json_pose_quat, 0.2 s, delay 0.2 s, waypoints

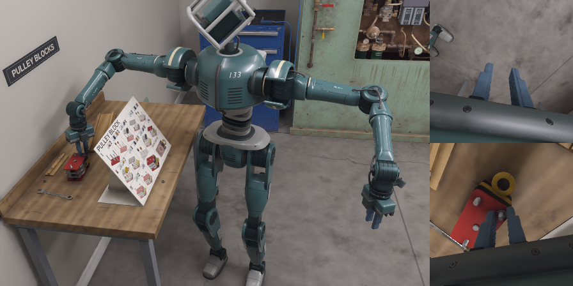R 339 -572 84, 8 -3 -100, -92 39 -9, 18. L 309 622 100, 0 0 -100, 80 60 0, 26. Base. Camera 1339 565 1042, -75 -37 -56, -42 91 -4
{"right": {"position": [0.339, -0.572, 0.084], "rotation": [0.024, -0.552, 0.832, -0.036], "gripper": 0.018}, "left": {"position": [0.309, 0.622, 0.100], "rotation": [0.000, 0.447, 0.895, 0.001], "gripper": 0.026}, "base": [0.000, 0.000, 0.000]}

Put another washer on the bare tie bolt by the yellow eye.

{"right": {"position": [0.339, -0.572, 0.090], "gripper": 0.023}, "left": {"position": [0.309, 0.622, 0.101], "rotation": [0.000, 0.448, 0.894, 0.002]}}
